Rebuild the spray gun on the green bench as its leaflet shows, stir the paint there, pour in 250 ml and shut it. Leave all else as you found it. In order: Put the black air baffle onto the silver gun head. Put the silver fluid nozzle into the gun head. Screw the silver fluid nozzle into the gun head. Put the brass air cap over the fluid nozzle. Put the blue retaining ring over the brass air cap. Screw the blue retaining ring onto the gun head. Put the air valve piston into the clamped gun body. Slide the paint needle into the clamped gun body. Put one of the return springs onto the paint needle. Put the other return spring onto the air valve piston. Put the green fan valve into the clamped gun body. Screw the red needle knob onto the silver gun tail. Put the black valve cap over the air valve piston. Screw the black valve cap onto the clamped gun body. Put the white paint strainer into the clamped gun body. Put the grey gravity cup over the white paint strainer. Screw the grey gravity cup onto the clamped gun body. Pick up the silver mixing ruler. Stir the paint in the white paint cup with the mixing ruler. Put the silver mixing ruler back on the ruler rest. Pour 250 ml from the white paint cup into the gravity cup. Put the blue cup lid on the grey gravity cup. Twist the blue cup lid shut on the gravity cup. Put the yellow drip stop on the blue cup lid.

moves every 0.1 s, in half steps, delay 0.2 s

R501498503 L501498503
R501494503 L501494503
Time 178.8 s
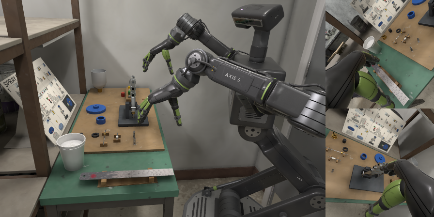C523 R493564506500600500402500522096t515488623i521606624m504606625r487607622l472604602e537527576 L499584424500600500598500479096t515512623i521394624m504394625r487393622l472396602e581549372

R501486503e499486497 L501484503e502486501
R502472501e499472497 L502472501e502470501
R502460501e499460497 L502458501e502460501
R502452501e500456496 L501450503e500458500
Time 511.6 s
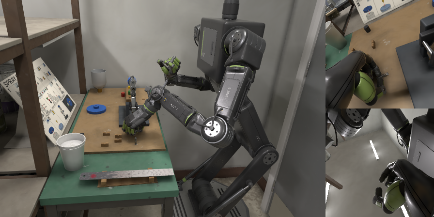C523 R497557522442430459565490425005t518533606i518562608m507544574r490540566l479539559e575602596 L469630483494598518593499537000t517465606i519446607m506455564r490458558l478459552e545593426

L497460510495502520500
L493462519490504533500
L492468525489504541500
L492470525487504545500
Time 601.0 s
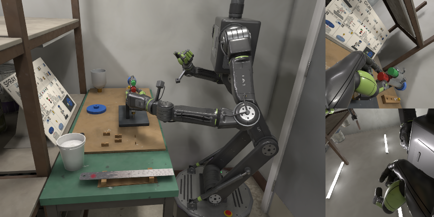C523 R516557577433430476543490410005t518533606i518562608m507544574r490540566l479539559e611602627 L468588508482499598598500518006t517466624i515435626m507456569r490458562l479459556e575589452

Lt497490497i504513496
Lt496489497
Lt497488497i504514496
Lt497488497
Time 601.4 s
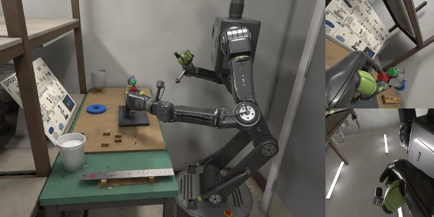C523 R516557577433430476543490410005t518533606i518562608m507544574r490540566l479539559e611602627 L468588508482499598598500518005t514465624i517435626m507456569r490458562l479459556e575589452

Lt499487498i503515497
Lt500488498
Lt497499500i503505499
Lt496502500i503502499
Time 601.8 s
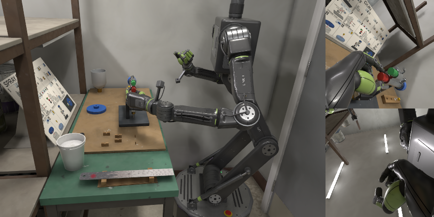C523 R516557577433430476543490410005t518533606i518562608m507544574r490540566l479539559e611602627 L468588508482499598598500518001t507462624i524437626m507456569r490458562l479459556e575589452

Lt496503500i503500499
Lt499505500i500499499
Lt505507500i494496499
Lt511507500i488495500
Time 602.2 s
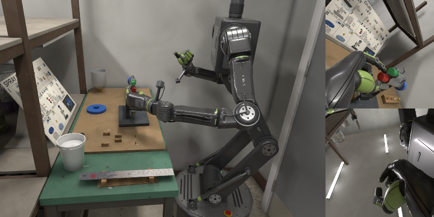C523 R516557577433430476543490410005t518533606i518562608m507544574r490540566l479539559e611602627 L468588508482499598598500518000t503462624i529438626m507456569r490458562l479459556e575589452

Lt513505500i487496500
Lt510501500i492501500
Lt505495499i497507499
Lt502489498i501512498
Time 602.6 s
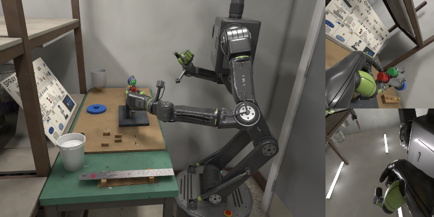C523 R516557577433430476543490410005t518533606i518562608m507544574r490540566l479539559e611602627 L468588508482499598598500518010t510469624i520433626m507456569r490458562l479459556e575589452

Lt501488497i502513497
Lt498490498
Lt497490498i502512497
Lt496490498i503513497
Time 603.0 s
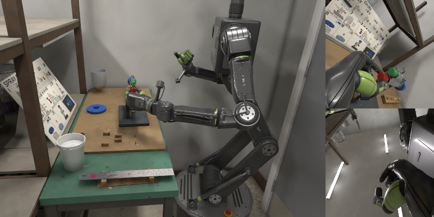C523 R516557577433430476543490410005t518533606i518562608m507544574r490540566l479539559e611602627 L468588508482499598598500518006t517466624i515435626m507456569r490458562l479459556e575589452

Lt497489497i504513497
Lt497489497i505514496
Lt497488497i504514496
Lt499488498i503515496
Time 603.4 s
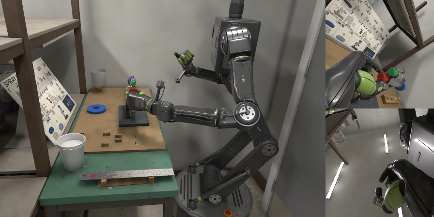C523 R516557577433430476543490410005t518533606i518562608m507544574r490540566l479539559e611602627 L468588508482499598598500518005t512465624i517435626m507456569r490458562l479459556e575589452

Lt500488498
Li500514496
Lt497501500i503503499
Lt496504500i504501499
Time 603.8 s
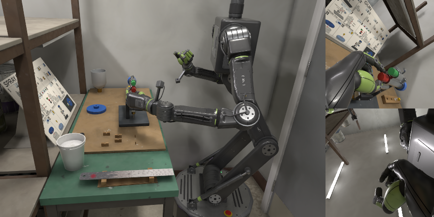C523 R516557577433430476543490410005t518533606i518562608m507544574r490540566l479539559e611602627 L468588508482499598598499518000t505461624i525438626m507456569r490458562l479459556e575589452

Lt497505500i502499499
L501498503t502507501i497496500
Lt509507500i490494500
Lt514506500i487495500
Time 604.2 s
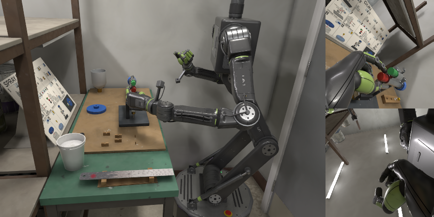C523 R516557577433430476543490410005t518533606i518562608m507544574r490540566l479539559e611602627 L468588508482499598598500518002t501464624i529438625m507456569r490458562l479459556e575589452

Lt512502500i490499500
Lt507497499i495504499
Lt502491498i499510498
Lt500488498i501513498
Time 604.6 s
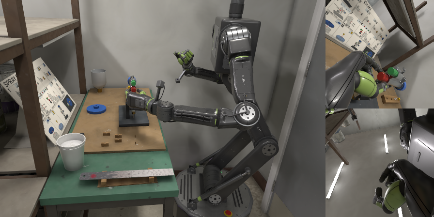C523 R516557577433430476543490410005t518533606i518562608m507544574r490540566l479539559e611602627 L468588508482499598598500518011t515470624i516432626m507456569r490458562l479459556e575589452

Lt498490498i502513498
Lt497491498
Lt497490497i503513497
Lt497489497i504513496
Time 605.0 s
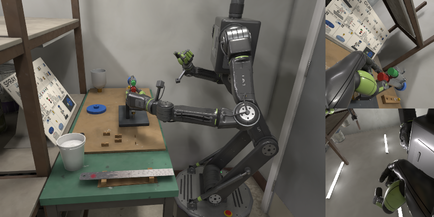C523 R516557577433430476543490410005t518533606i518562608m507544574r490540566l479539559e611602627 L468588508482499598598500518006t516466624i515435626m507456569r490458562l479459556e575589452

Lt496489497i504513496
Lt496488497i504514496
Lt497487497i503514496
Lt499487498i503515497
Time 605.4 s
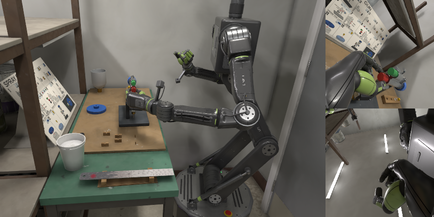C523 R516557577433430476543490410005t518533606i518562608m507544574r490540566l479539559e611602627 L468588508482499598598500518004t511465624i519436626m507456569r490458562l479459556e575589452

Li501515496
Lt497499500i503505499
Lt495502500i503501499
Lt496503500i503500499
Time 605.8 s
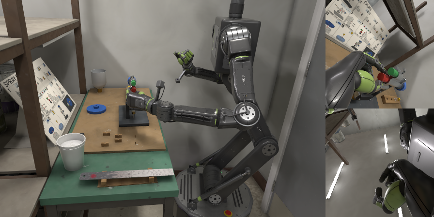C523 R516557577433430476543490410005t518533606i518562608m507544574r490540566l479539559e611602627 L468588508482499598598500518000t505461624i526438627m507456569r490458562l479459556e575589452

Lt500505500i499498499
Lt506507500i493495500
Lt512507500i487495500
Lt513505500i488497500
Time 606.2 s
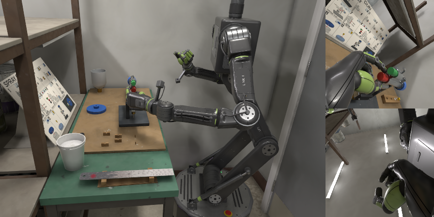C523 R516557577433430476543490410005t518533606i518562608m507544574r490540566l479539559e611602627 L468588508482499598598500518002t502464624i529437626m507456569r490458562l479459556e575589452

Lt509500499i493502499
Lt504493499i498508499
Lt501488498i501512498
Lt498489498i502513498
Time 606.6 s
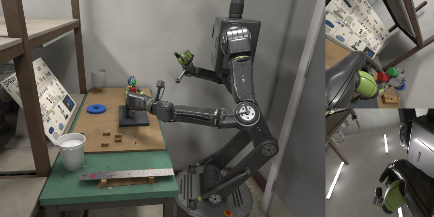C523 R516557577433430476543490410005t518533606i518562608m507544574r490540566l479539559e611602627 L468588508482499598598500518010t516469623i515433626m507456569r490458562l479459556e575589452

hold
Lt497490498i502512497
Lt497490497i503513496
Lt496489497i504513496
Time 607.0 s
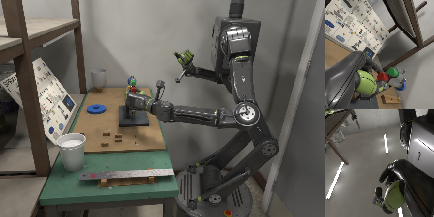C523 R516557577433430476543490410005t518533606i518562608m507544574r490540566l479539559e611602627 L468588508482499598598500518005t515466624i515435626m507456569r490458562l479459556e575589452

Lt497488497i505514496
Lt497488497i504514496
Lt499487498i503515497
Lt500488498i501515496
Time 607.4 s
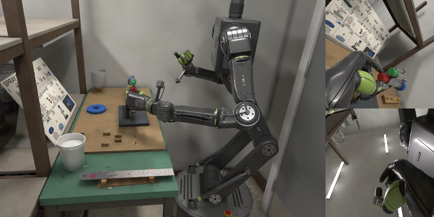C523 R516557577433430476543490410005t518533606i518562608m507544574r490540566l479539559e611602627 L468588508482499598598500518004t510464624i521436626m507456569r490458562l479459556e575589452

Lt497498500i503505499
Lt496501500i503502499
Lt495503500i503500499
Lt498504500i501499499
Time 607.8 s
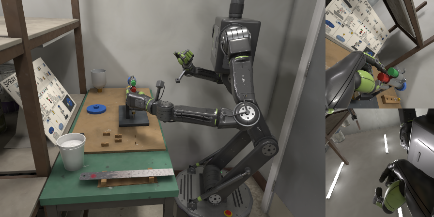C523 R516557577433430476543490410005t518533606i518562608m507544574r490540566l479539559e611602627 L468588508482499598598500518000t504461624i527438627m507456569r490458562l479459556e575589452

Lt504506500i496496500
Lt511507500i490495500
Lt514506500i487496500
Lt511502500i491500500
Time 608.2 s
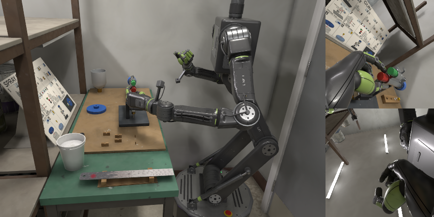C523 R516557577433430476543490410005t518533606i518562608m507544574r490540566l479539559e611602627 L468588508482499598598500518006t504466624i526435626m507456569r490458562l479459556e575589452

Lt506496499i496505499
Lt502490498i500511498
Lt500487497i501513497
Lt498490498i502513497
